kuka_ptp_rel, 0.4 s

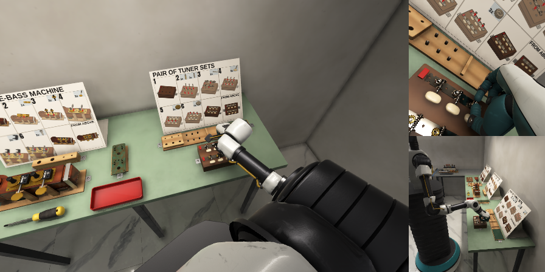R joints -8 30 98 11 -56 32, 409 -430 48, 0 0 -100, 92 -38 1, 0, tips 18 34 107, 19 54 108, 6 44 67, -10 42 60, -21 41 54. Torso joints 451. Base. Head -38 52. Camera 49 -52 747, 49 -38 -78, -62 -79 0

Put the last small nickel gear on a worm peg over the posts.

PTP_REL {A1 -0.02, A2 0.00, A3 -0.46, A4 0.08, A5 0.47, A6 -0.09}
GRIP(0.3)
SET_little({little_x -0.3, little_y -0.2, little_z 1.3})
